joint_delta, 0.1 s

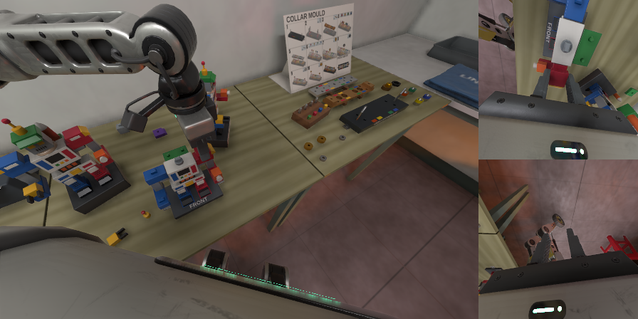R joints 103 87 -96 94 -81 106 40, 336 -478 180, -18 11 -98, -52 -85 0, 33. L joints 95 49 -88 130 -85 92 -147, 326 149 169, 1 -1 -100, 75 66 0, 31. Torso joints 373. Base. Head 12 54. Camera 111 15 456, 58 12 -81, 21 -98 0

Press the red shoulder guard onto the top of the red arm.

R501500501500500502500500 L505497503498511510502490 B500500500
